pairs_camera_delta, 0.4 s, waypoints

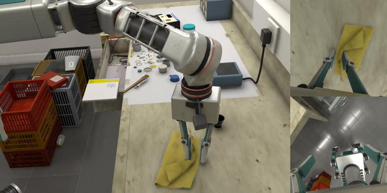R -318 117 533, 8 83 55, -60 48 -64, 144. L 122 138 744, 8 83 55, -96 -8 27, 24. Camera 559, -8 -83 -55

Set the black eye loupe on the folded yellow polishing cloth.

R: position x=+0 y=+0 z=+0 | L: position x=+11 y=-19 z=-17
